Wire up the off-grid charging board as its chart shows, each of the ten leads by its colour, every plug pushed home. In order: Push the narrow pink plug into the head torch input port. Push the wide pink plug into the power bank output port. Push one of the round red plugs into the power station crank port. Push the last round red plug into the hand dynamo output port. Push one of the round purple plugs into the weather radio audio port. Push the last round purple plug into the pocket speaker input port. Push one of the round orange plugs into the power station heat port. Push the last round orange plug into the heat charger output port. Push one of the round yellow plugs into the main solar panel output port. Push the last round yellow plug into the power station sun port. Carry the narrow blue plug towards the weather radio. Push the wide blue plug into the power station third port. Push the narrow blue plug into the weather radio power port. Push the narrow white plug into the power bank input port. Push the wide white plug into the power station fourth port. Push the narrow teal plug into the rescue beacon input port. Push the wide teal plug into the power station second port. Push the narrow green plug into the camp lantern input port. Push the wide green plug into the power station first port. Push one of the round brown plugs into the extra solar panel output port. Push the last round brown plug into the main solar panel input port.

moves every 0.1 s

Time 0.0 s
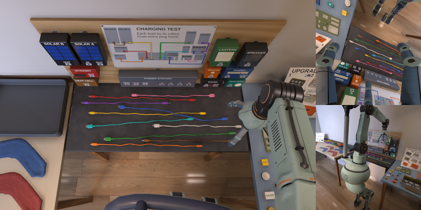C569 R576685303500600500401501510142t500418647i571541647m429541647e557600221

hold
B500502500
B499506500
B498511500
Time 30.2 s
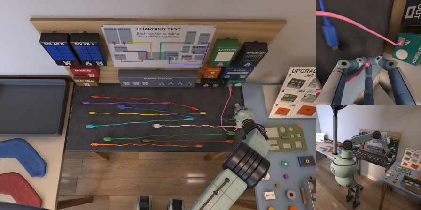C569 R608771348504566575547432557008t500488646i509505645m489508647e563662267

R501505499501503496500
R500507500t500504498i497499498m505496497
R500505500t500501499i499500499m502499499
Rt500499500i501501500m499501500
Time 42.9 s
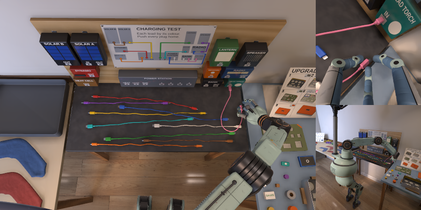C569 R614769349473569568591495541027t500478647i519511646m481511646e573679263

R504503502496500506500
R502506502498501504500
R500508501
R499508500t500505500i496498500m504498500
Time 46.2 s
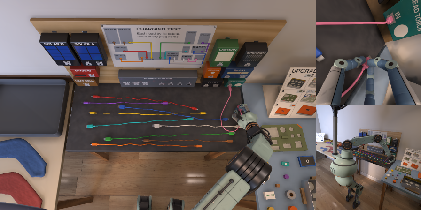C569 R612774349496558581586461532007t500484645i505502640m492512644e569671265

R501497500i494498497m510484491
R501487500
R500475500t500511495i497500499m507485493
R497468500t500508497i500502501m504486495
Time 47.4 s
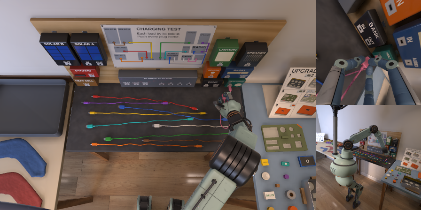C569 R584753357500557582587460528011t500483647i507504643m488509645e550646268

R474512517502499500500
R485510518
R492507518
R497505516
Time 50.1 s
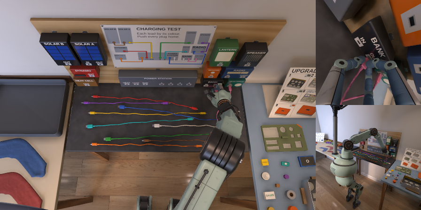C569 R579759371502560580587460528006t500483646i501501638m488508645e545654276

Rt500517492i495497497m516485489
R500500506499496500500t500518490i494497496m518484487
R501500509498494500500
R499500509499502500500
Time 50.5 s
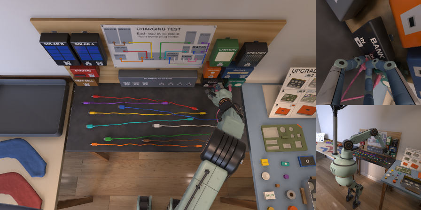C569 R580759372499562579586460532005t500483646i500500638m488508645e546655276

R497500508500510500500
R498502507502503500500
R501503507503494500500
R501501506499497500500
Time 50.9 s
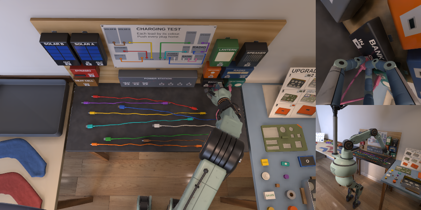C569 R579759373501561579587460530005t500483646i500500637m488508645e546656277

R499499505495503500500
R499499505498502500500
R499501505502499500500t499518491i496498498m520485486
R500501505503499500500
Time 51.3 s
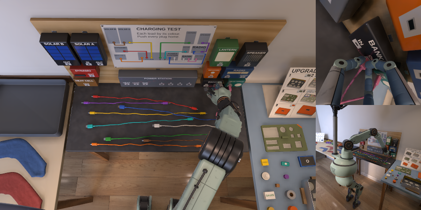C569 R579759373502563578587461529006t500483646i499500637m487508645e545655277

hold
hold
R500500503t499514493i497498498m515488490
R500500501t500505498i499499499m505496497
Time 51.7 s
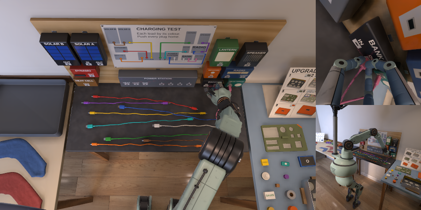C569 R579759373502562578587460529006t500483646i499500638m487508645e545655277

R499500500t500499500i501500500m499500500
Rt500497500i503502500m498501500
R500500499t500496500i504502501m497501500
R500500498i503502501
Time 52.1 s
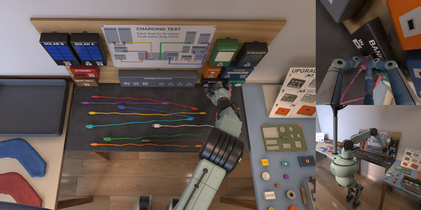C569 R579759373502562579587460528012t500479646i502501638m484510645e545655276

R500499496t500499500
R500498494
R500495492500503500500i504502502
R500492490500508500500t500499500i510506505m499500501
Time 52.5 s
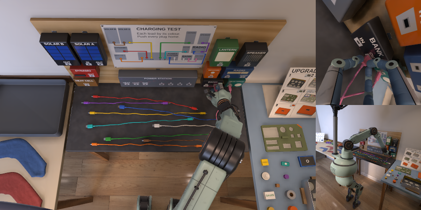C569 R579757370505562579588460525015t500479646i505503639m483510645e544652275

R499490488500510500500i512507506m498501501
R500490486500511500500i511506506
R504492484500513500500i508504504
R509493481501514500500i504502502m499500500
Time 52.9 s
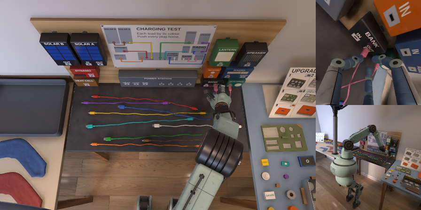C569 R581753363519561577591460509026t500478646i517510646m482511646e540645273

R515495477501516499500t500503499i498499499m504497498
R518498473500518499500t500499500i501501500m499500500
R513499473500519500500t500502499i497498499m503498499
R504501475500519500500t500505499i494496498m506497498
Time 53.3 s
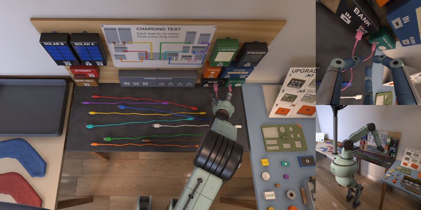C569 R587752353536560571591460488024t500479646i517510645m483510645e538640271

R492502480500519499500t500507497i491495496m509495496
R480504484500520499500t500506498i492496497
R471506489500520500500t500496502i506504503m494503503
R464507493500520500500
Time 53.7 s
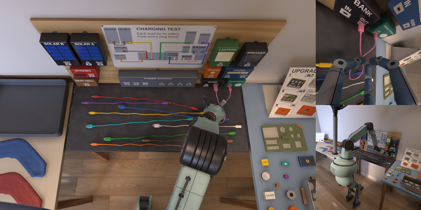C569 R579754345557560556582460459015t500483645i512507644m487508644e529638274

R461507498500520499500
R459507502500520499500
R459508506501520499500
R459507509501519500500
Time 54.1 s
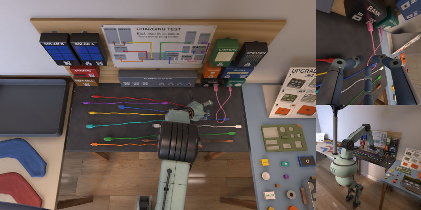C569 R562757345572559538566459437025t500479646i517510646m482510646e514643280

R460507510500519500500
R461507510500519500500
R460507511500520500500
R463506511500519500500
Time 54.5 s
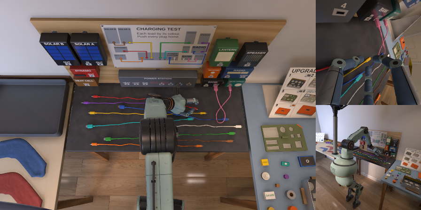C569 R545760350580558516545460421025t500479646i517510646m482510646e501653286

R469507508500516500500
R477507506501514500500
R488507504501511500500
R495508502500509500500
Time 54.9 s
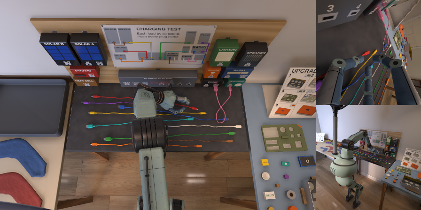C569 R537763352581558500529460413025t500479646i517510646m482510646e494664289

R501509501500508500500
R504509501500507499500
R506509500500507499500
R505508500500506500500
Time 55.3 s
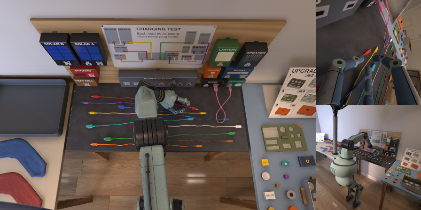C569 R538766351581558491519460410025t500479646i517510646m482510646e495672292

R503505500
R502502500500501500500
R501501500500501500500
hold
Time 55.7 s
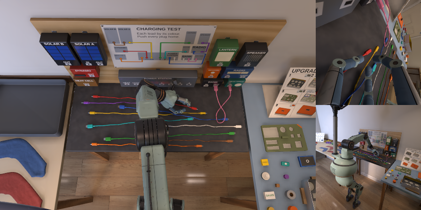C569 R539768351581558489517460410025t500479646i517510646m482510646e495675292

hold
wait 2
R514501499
R527503499
R526506499
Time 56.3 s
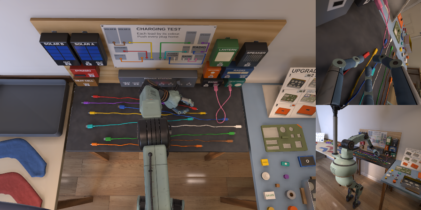C569 R545768351581558489517460410025t500479646i517510646m482510646e498675293

R519508499501500500500
R510508500
R505509500500500500500
R502509500
